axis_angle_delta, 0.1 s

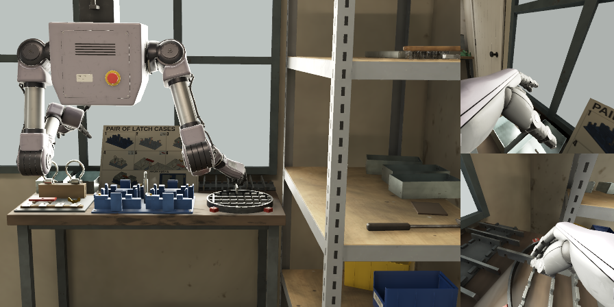R 337 -451 72, 55 -6 -84, 0 -100 7, 0, tips 15 41 123, 21 55 125, 5 55 125, -12 43 55, -28 40 51. L 450 199 256, 75 -25 -61, -46 -86 -22, 96, tips 15 12 123, 26 -105 124, 5 -106 125, -16 -106 122, -40 -102 103. Base. Camera -1845 -381 589, 98 -2 -18, -2 -100 1

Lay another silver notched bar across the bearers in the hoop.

right position: -4.0 3.0 -0.2; rotation: 1.00 0.03 0.06 0.5; thumb: 0.7 3.9 -2.4; index: -0.2 -2.3 -1.2; middle: 0.0 -1.9 -1.2; ring: 0.0 -0.1 0.1; little: 0.0 0.0 0.0
left position: 0.0 0.0 0.0
